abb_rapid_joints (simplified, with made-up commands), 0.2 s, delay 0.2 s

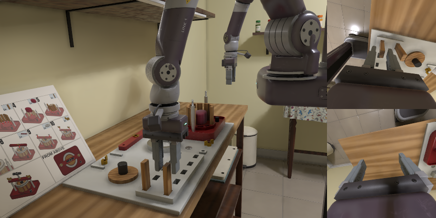R joints 43 23 21 108 0 29 -43, 323 -432 1029, 0 0 -100, 0 100 0, 94. L joints 45 28 37 96 -1 19 -133, 314 440 948, 0 1 -100, 100 1 0, 32. Torso joints 815. Base. Camera 80 936 1222, 42 -88 -24, -91 -42 -5
T_ROB_R: MoveAbsJ [42.9,23.3,20.5,107.7,0.0,28.5,-42.9], v10, fine, tool0;
T_ROB_R: g_MoveTo 94.0;
T_ROB_L: MoveAbsJ [44.7,27.6,37.0,95.9,-0.5,19.3,-133.5], v10, fine, tool0;
T_ROB_L: g_MoveTo 31.7;
Set_torso [815.0];
Set_base [0.0,0.0,0.0];

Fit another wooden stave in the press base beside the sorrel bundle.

T_ROB_L: MoveAbsJ [44.5,28.2,37.3,95.5,-0.6,18.5,-133.3], v20, fine, tool0;
Set_base [0.1,-0.1,0.0];
